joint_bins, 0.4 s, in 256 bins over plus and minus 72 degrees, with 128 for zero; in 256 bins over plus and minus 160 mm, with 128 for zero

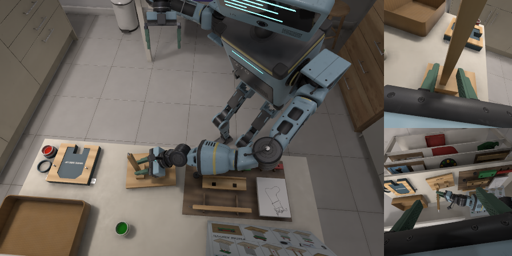R joints 115 70 -43 127 -68 91 -171, 397 -255 387, 34 44 -83, -80 60 -1, 110. L joints 106 15 -96 65 -135 21 43, 745 -6 108, 70 -51 -50, -59 -81 0, 36. Torso joints 388. Base. Camera 788 373 973, -34 -38 -86, -76 64 1

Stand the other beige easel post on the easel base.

128 128 128 128 128 128 128 255 132 146 130 163 120 152 131 83 128 128 128 128
